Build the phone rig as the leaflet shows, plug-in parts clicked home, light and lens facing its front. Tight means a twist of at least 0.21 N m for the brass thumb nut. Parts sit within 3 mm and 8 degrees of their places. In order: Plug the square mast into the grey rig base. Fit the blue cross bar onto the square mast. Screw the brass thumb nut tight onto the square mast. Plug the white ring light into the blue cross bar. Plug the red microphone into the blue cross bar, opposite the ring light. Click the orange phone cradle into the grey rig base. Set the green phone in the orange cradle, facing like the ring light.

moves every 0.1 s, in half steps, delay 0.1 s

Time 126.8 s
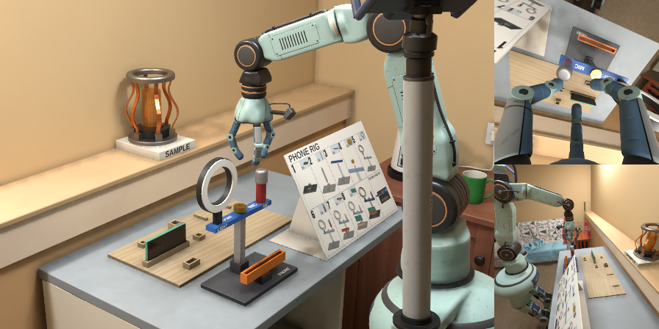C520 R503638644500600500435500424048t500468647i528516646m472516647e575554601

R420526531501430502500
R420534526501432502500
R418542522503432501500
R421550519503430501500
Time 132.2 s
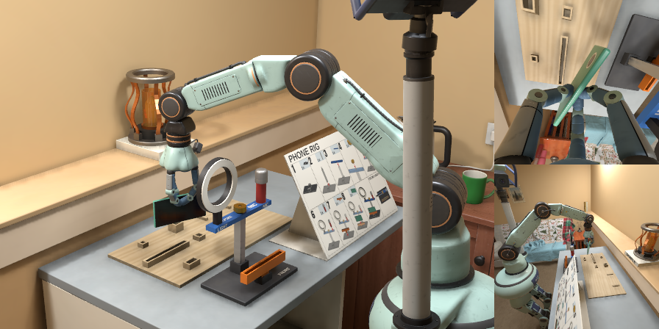C520 R465664643499600500546500411004t500487646i506506643m494506643e543575611

R568418492497564499500
R569422495497566499500
R570426497497568499500
R569432500497568497500i489489492m512489490
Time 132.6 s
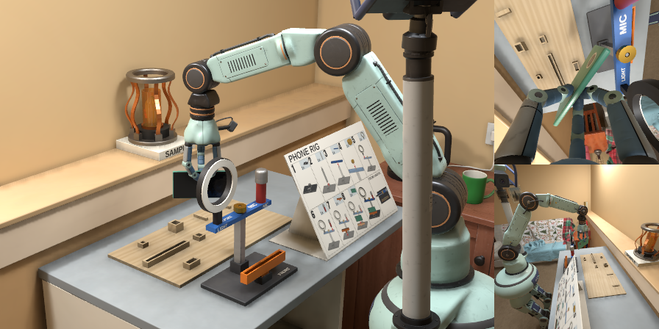C520 R479647641497600499499499400004t500487646i506506643m494506643e558563606

R570436502497568497500
R572440503497568499500
R576444501497568499500
R579448498497568497500
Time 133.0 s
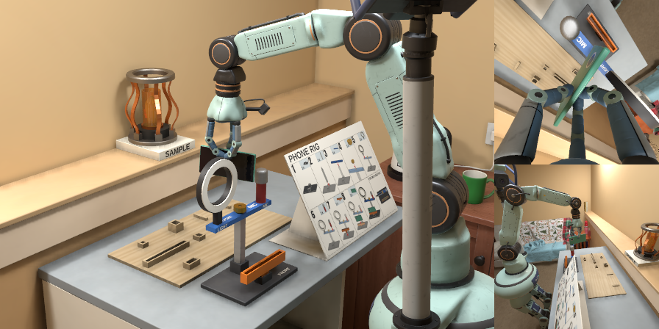C520 R495634642497600498450497413004t500487646i506506643m494506643e573555601

R582456495495568498500
R583464488495566498500
R585480476497566497500
R583498466497566497500
